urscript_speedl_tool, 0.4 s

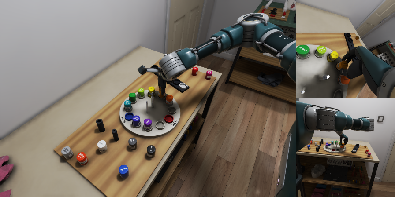R 58 529 591, -1 100 0, -2 0 100, 23, tips 14 27 124, 24 65 126, 6 64 125, -10 43 56, -22 42 51. Base. Camera 609, -1 71 71, 100 1 0

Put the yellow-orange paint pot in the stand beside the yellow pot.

speedl(in_tool([0.002, 0.000, 0.022, 0.00, 0.00, 0.00]), a=5)
rq_move(235)
set_thumb([0.000, 0.000, 0.000])
set_index([0.000, 0.000, 0.000])
set_middle([0.000, 0.000, 0.000])
set_ring([0.000, 0.000, 0.000])
set_little([0.000, 0.000, 0.000])
set_base([0.000, 0.000, 0.000])
